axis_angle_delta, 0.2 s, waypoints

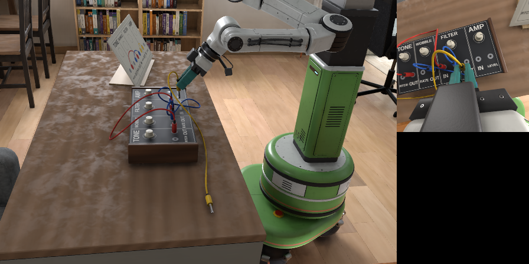R 546 235 133, 61 -4 -79, -7 -100 0, 13. Base. Camera 667 1435 655, -13 -85 -50, -99 12 6

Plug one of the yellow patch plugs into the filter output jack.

position: 1.9 -1.1 -0.3; rotation: -0.07 -0.83 0.55 6.2; gripper: 0.0
